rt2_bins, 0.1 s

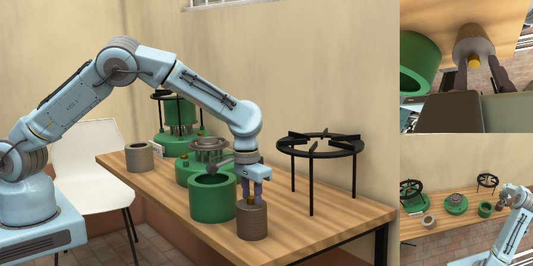R 533 -368 105, 0 0 -100, 0 -100 0, 37. Base. Camera -81 -1221 533, 48 84 -24, 86 -51 -7

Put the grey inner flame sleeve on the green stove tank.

0 128 127 126 128 128 128 124 128 128 128
